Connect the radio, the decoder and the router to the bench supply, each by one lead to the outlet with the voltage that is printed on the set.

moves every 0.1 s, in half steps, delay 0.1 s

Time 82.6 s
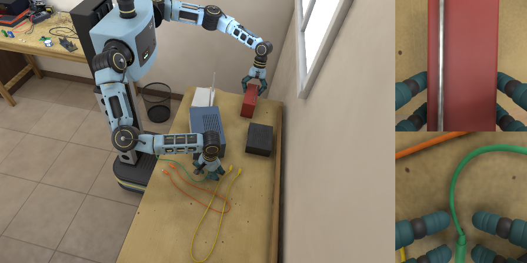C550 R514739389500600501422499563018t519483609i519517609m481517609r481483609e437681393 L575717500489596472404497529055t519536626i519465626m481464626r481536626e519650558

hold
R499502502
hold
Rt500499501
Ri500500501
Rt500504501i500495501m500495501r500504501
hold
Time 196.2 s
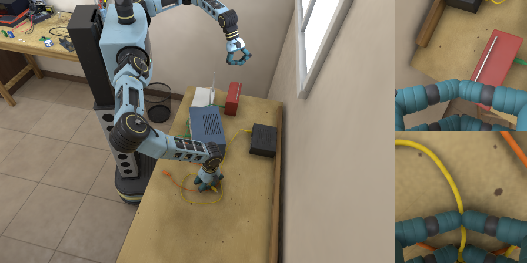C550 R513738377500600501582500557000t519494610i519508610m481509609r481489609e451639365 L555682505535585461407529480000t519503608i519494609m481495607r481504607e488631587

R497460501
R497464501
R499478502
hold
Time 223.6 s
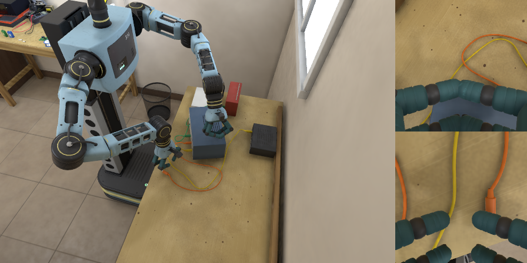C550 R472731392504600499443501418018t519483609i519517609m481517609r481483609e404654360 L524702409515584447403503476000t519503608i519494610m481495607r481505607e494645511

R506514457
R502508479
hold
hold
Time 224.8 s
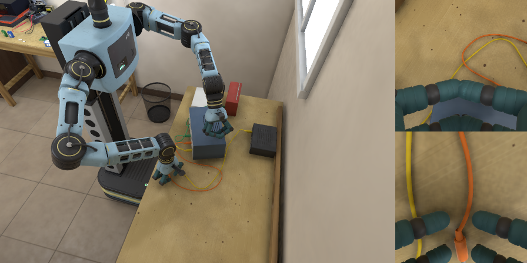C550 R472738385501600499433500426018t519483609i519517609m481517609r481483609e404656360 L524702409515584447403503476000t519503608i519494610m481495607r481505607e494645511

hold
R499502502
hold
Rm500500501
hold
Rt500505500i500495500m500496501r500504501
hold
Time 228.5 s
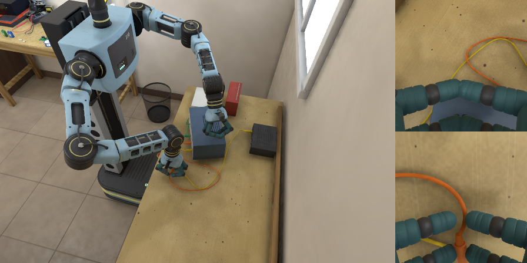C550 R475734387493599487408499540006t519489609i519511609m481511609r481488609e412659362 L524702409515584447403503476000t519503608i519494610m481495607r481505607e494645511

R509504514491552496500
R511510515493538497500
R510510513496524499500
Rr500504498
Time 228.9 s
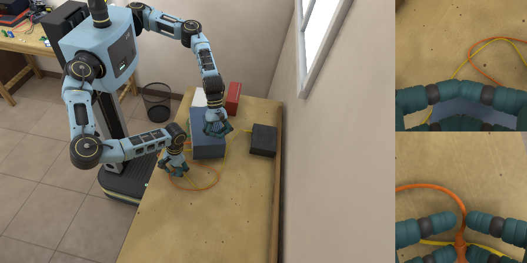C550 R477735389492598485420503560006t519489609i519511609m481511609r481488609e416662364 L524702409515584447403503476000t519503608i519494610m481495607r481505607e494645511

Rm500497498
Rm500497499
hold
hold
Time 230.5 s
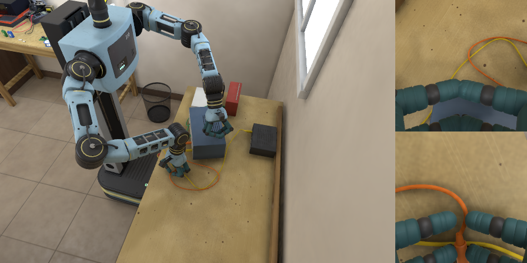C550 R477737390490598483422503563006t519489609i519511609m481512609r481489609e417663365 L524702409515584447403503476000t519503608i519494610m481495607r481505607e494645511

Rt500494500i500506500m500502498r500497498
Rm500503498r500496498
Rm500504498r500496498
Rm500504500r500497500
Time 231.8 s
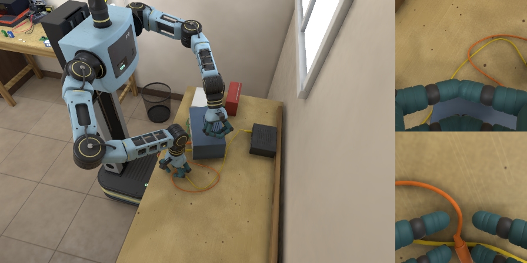C550 R477736389493599489417500555018t519483609i519517609m481517609r481483609e414661364 L524702409515584447403503476000t519503608i519494610m481495607r481505607e494645511

R499502487522462489500
R499504487520464489500
R499506491514474493500
R498508495
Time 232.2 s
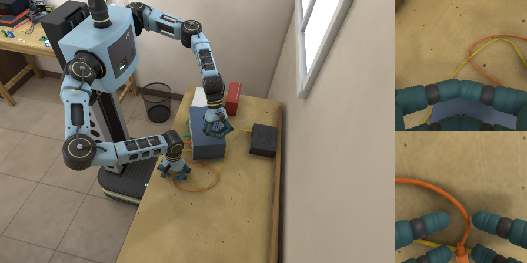C550 R478737386499600499407500538018t519483609i519517609m481517609r481483609e409659362 L524702409515584447403503476000t519503608i519494610m481495607r481505607e494645511

hold
hold
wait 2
Rt500505500i500495500m500495500r500505500
hold
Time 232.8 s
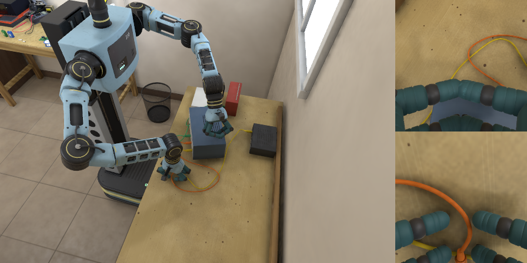C550 R478738386500600500407500536018t519483609i519517609m481517609r481483609e409659362 L524702409515584447403503476000t519503608i519494610m481495607r481505607e494645511

Rt500505500i500495500m500495500r500505500
Rt500505500i500495500m500495500r500505500
Rt500505500i500495500m500495500r500505500
R499500502t500505500i500495500m500495500r500505500
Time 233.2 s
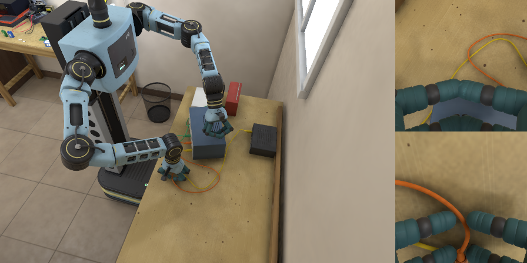C550 R478738386500600500407500536004t519490609i519511609m481510609r481490609e409659362 L524702409515584447403503476000t519503608i519494610m481495607r481505607e494645511

Rt500505500i500495500m500501500r500499500
Rt500505499i500494499
R499498502t500501499i500499499m500498499r500502499
Rt500502497i500496496m500495497r500505497
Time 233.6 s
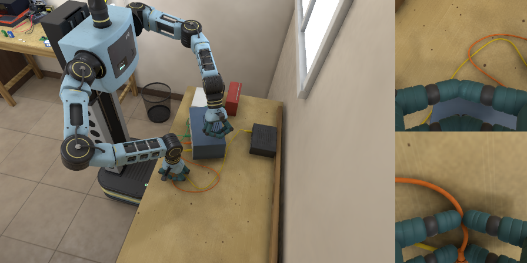C550 R478738386500600500407500536000t519493611i519509611m481511609r481489609e409659362 L524702409515584447403503476000t519503608i519494610m481495607r481505607e494645511

Rt500504496i500493495m500492496r500508496
Rt500505496i500492494m500492495r500508495
hold
hold
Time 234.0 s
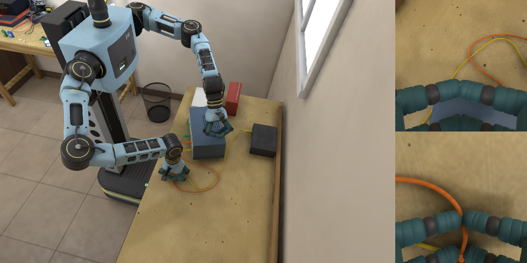C550 R478738386500600500407500536000t519493609i519508609m481509609r481491609e409659362 L524702409515584447403503476000t519503608i519494610m481495607r481505607e494645511

R499494502t500504497i500494496m500494496r500506496
R499486502t500503498i500495497m500495497r500505497
R499470502i500496497m500496497
R499460502m500496498r500504498
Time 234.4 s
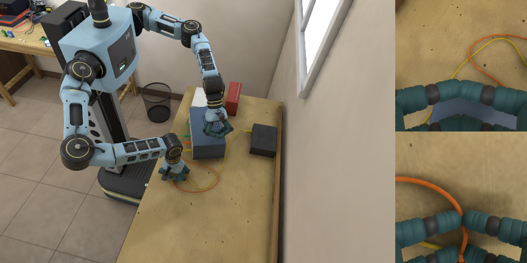C550 R478736386500600500407500536000t519493609i519509609m481509609r481491609e409659361 L524702409515584447403503476000t519503608i519494610m481495607r481505607e494645511

R499464504i500496498
Rm500496498
Rt500502499i500497498m500497498r500504498
hold
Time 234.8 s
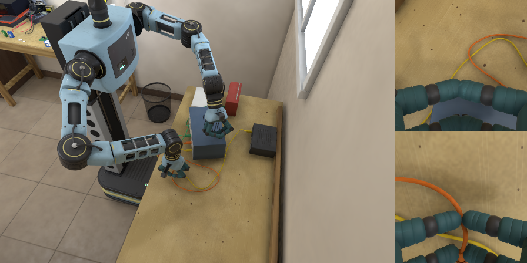C550 R478732386500600500407500536000t519493609i519509610m481509610r481490610e408657361 L524702409515584447403503476000t519503608i519494610m481495607r481505607e494645511

Rr500503498
hold
R494492509501502496500 L499490513503502497500
R487480521503508493500 L503476531506508491500e511478522
R481468537505514487500 L510458560513518484500e520460547
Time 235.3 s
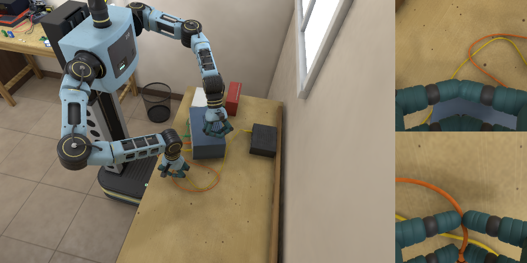C550 R477731387502600501407502538000t519493609i519509610m481509610r481490610e407657361 L525700411516584449402506479000t519503608i519494610m481495607r481505607e494644512

R475458552509518484500 L517442593520530476500e525448572
R473456562511522483500 L523432619527540470500e524442590
R475456568511524483500 L527432638530546467500e521438599
R481462574513526484500 L527442647535550467500
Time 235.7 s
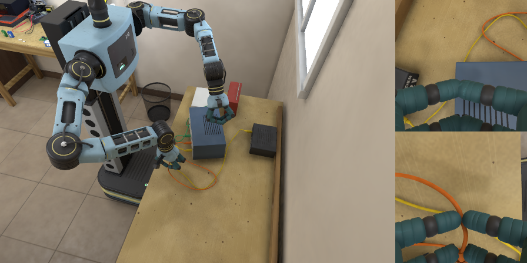C550 R474725396511599504412508547000t519493609i519509610m481509610r481490610e401653359 L528691427520587455402521498000t519503608i519494610m481495607r481505607e499634526

R488466584517528485500 L527454647536550469500
R497472594518530488500 L525466631533546472500
R504478603519532490500 L520476607528538479500
R511482608520534493500e544528509 L513486574520526487500
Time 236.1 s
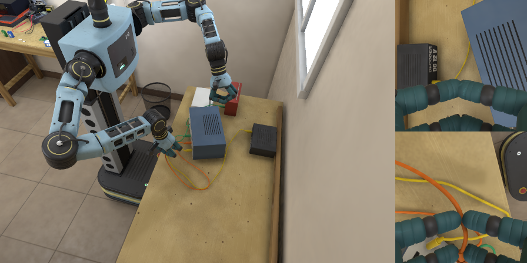C550 R473720410520597510422509562000t519493609i519509610m481509610r481490610e401654359 L532685448525590465410535527000t519503608i519494610m481495607r481505607e499628541

R513486608522534494500e550532514 L507492542
R514488598519530495500
R510490584517524496500
R507494559512516496500
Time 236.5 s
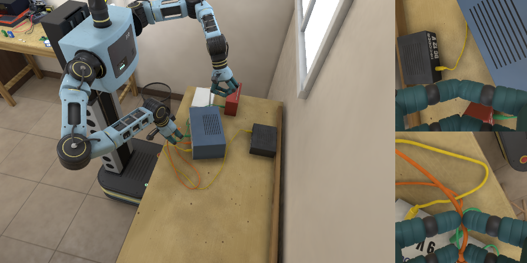C550 R476718426525595516434504575000t519493609i519509610m481509610r481490610e409660362 L533684453525591469413536534000t519503608i519494610m481495607r481505607e499628544

R502496533507510499500
hold
hold
hold
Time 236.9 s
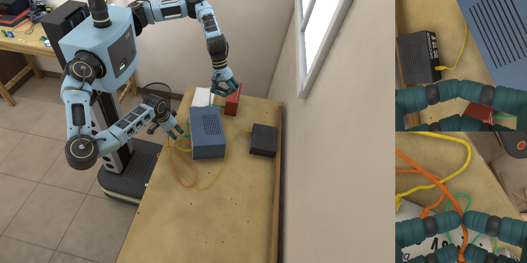C550 R476717430526595518438502578000t519493609i519509610m481509610r481490610e411661363 L533684453525592469413536534000t519503608i519494610m481495607r481505607e499628544

hold
B498503500
B492512499
B483524498
B475536497
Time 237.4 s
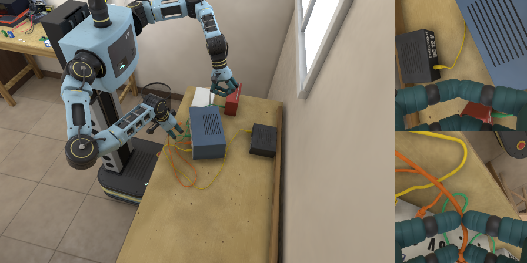C550 R475718434526595519438502578000t519493609i519509610m481509610r481490610e409661368 L532685457525592469413535534000t519503608i519494610m481495607r481505607e497628550

B469544497
B465550496
B464551496
B467548496
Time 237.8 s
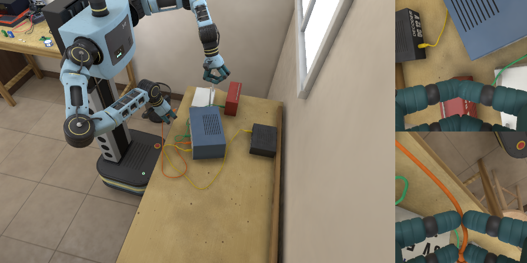C550 R466717458527595518439502579000t519493609i519509610m481509610r481490610e401661390 L523684480525592468413536535000t519503608i519494610m481495607r481505607e491628571

B472541497
B478531497
B486519498
hold
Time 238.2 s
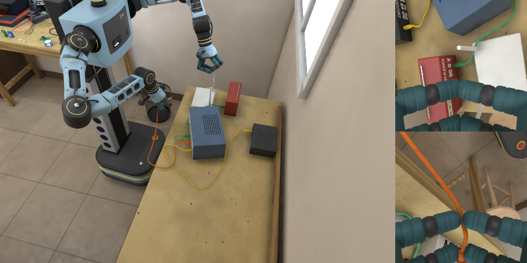C550 R461717473527595517439503579000t519493609i519509610m481509610r481490610e395661406 L518684495525591468414536536000t519503608i519494610m481495607r481505607e486628585

hold
hold
hold
hold
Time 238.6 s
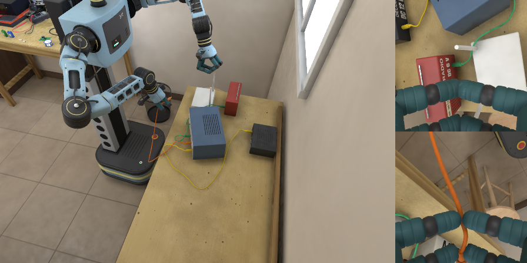C550 R461718472527595518439502580000t519493609i519509610m481509610r481490610e395661406 L519685494524592468414535536000t519503608i519494610m481495607r481505607e486628586

hold
R499498504
L500500500
hold
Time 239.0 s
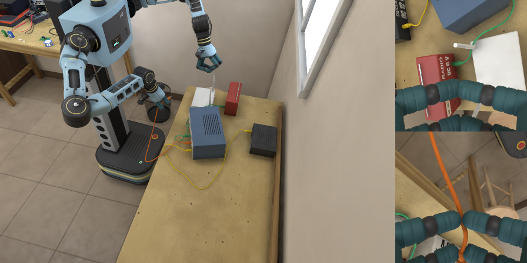C550 R461717472527595518439502580000t519493609i519509610m481509610r481490610e395661406 L518684494525592468414536536000t519503608i519494610m481495607r481505607e486628586

hold
hold
R503502514504508501500 L496520505506500502500
R507508526509516504500 L494546504514500503500
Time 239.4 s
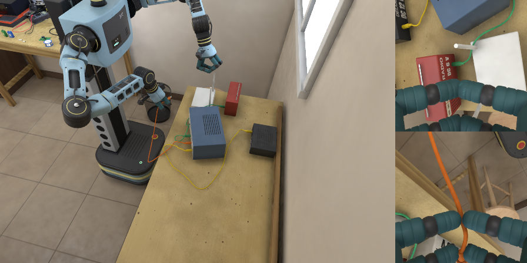C550 R461718473527595518441501581000t519493609i519509610m481509610r481490610e395661406 L518686495524592469413535536000t519503608i519494610m481495607r481505607e486628586

R513514544515526506500 L494576504523498507500
R516518556519534507500 L495594502527498507500
R520520564522538509500 L499604502527498507500
R521520566522540509500 L502606501526498506500e497542436
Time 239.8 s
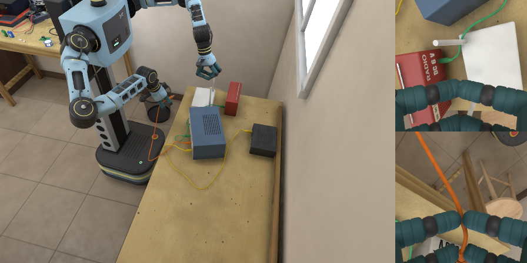C550 R464720480526594522454492589000t519493609i519509610m481509610r481490610e400667410 L518699495521596482412526539000t519503608i519494610m481495607r481505607e487633578

R521520566524540510500 L502598501519498506500e496542447
R521520566522542511500 L502588501514498503500e495536453
R523520567522542511500 L500578500
R523518565521540513500 L499570502
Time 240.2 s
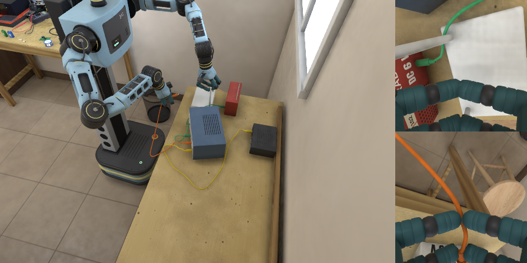C550 R468724492526592528480477595000t519493609i519509610m481509610r481490610e406674416 L519716495518598492411520541000t519503608i519494610m481495607r481505607e486639570

R526518560519538512500 L499564504
R525518555517536511500 L497556501
R526518554515534510500 L497542501
R526518554515534510500 L497526501
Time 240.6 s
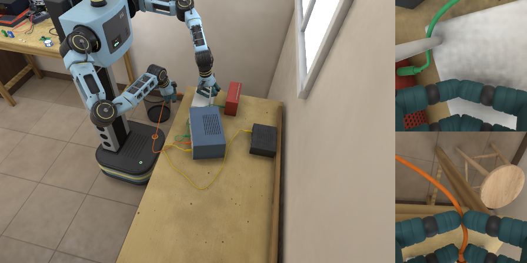C550 R472727502526591532501467594000t519493609i519509610m481509610r481490610e411680423 L519725495518598492411520541000t519503608i519494610m481495607r481505607e486644568

R527518552514532512500e528524543 L497516501
R527518552514532512500 L499514502
R528518548514532512500 L497516501
R529520546513532512500 L497514501
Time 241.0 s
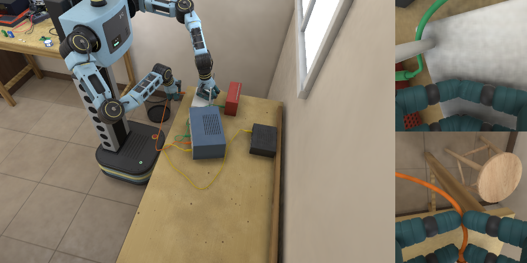C550 R477730509525591534518461590000t519493609i519509610m481509610r481490610e415684430 L519726495519598491411521541000t519503608i519494609m481495607r481505607e485646568

R534520533512526509500 L497514503i500518482
R535520520506518507500 Li500518483
R527514509
R516508504502504501500
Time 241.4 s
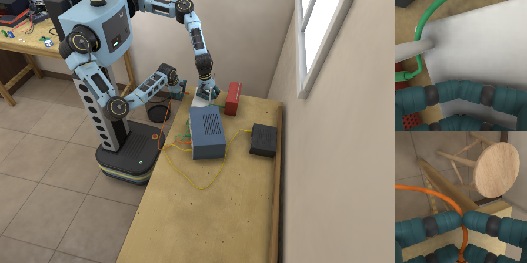C550 R482734513525590535531458586000t519493609i519509610m481509610r481490610e418687436 L519727495519598491411521540000t519503607i519494608m481495607r481504607e485646568

hold
hold
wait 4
R501498498
hold
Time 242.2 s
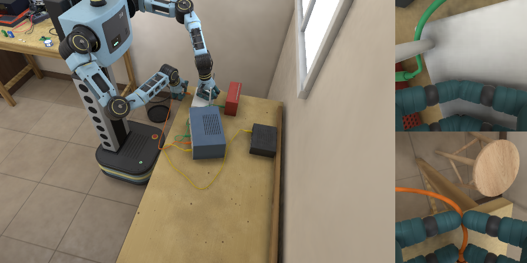C550 R483734513526590536531458585000t519493609i519509610m481509610r481490610e418687437 L519727495519598491411521540000t519503607i519494608m481495607r481504606e485646568

hold
R500500500
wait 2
R504500500 L497514501
R512498498499500497500 L497518501
R517498496 L497520503
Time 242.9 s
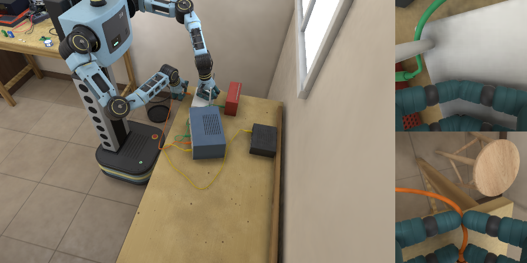C550 R483734513526590536531458585000t519493609i519509610m481509610r481490610e418687437 L519727495519598491411521540000t519503607i519494608m481495607r481504606e485646567

R519498495499498497500 L497522503i500518484
R517502496
R514502497
R512504498 Lm500515487
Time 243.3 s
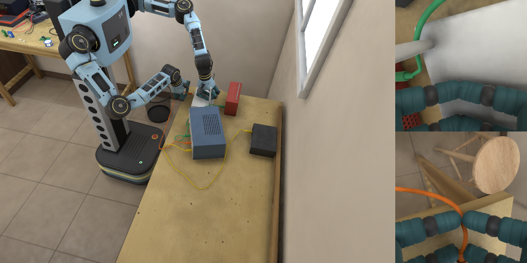C550 R486734512526590535530458586000t519493609i519509610m481509610r481490610e419686437 L519727495519598491411521540000t519503607i519494607m481495606r481504606e485646567

R512504498 Lt500490492
hold
R509502499
R507500499
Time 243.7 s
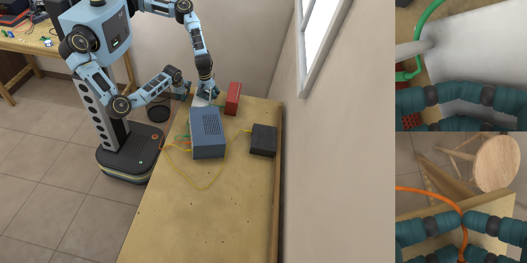C550 R487734512526590535530458586000t519493609i519509610m481509610r481490610e420686438 L519727495519598491411521540000t519503607i519494607m481495606r481504606e485646567

R507498499
R507498499
hold
hold
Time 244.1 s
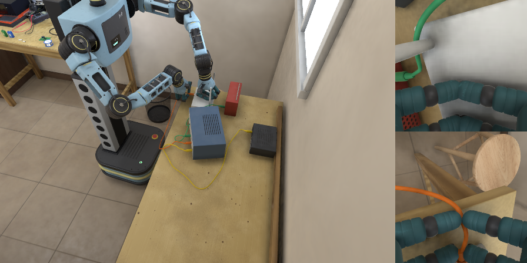C550 R488734512527590535530458586000t519493609i519509610m481509609r481490610e420686438 L519727495519598491411521540000t519503607i519494607m481495606r481504606e485647567

hold
R505498498t500503497i500495496m500495496r500506496 Lt500491494i500516488m500513490r500488491
R507498499t500505496i500492494m500492494r500509494 L495522502t500492495i500515490m500511491r500489492
R510498497t500507495i500490492m500490493r500511492 Lt500493496i500514492m500510493r500490494
R514498497i500490493 L492522503t500494496i500513492r500491494
